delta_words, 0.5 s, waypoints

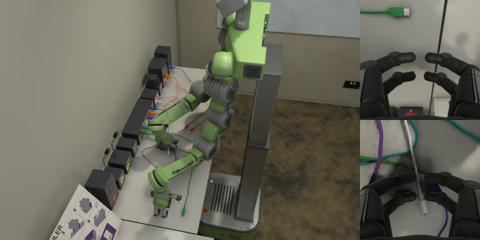R -118 1392 1209, 22 95 22, 96 -17 -24, 13, tips 18 -15 130, 18 15 130, -18 14 130, -18 -14 130. L -129 1323 769, 0 100 0, -23 0 -97, 13, tips 19 15 130, 18 -15 131, -18 -15 130, -18 15 131. Base. Camera 2249, -3 70 72, 100 4 0

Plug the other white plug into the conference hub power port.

R tipaway 0 close 10t500505500i500495500m500496500r500505500 L right 1 open 1t500500500i500500500m500500500r500500500 B500500500
